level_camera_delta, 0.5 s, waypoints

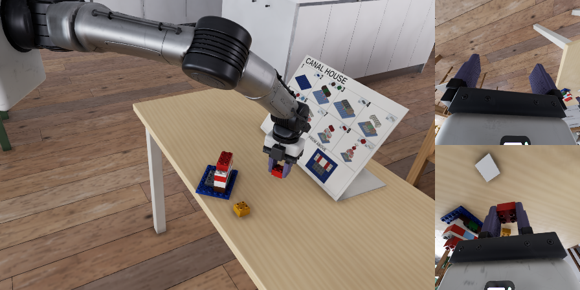R 200 569 738, 0 100 0, 84 0 -55, 30. L -707 340 1242, 7 100 7, 100 -7 0, 94. Base. Camera 640, 3 56 83, 100 -5 0

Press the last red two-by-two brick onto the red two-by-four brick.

R399450507500474501471 L500500500 B500500500
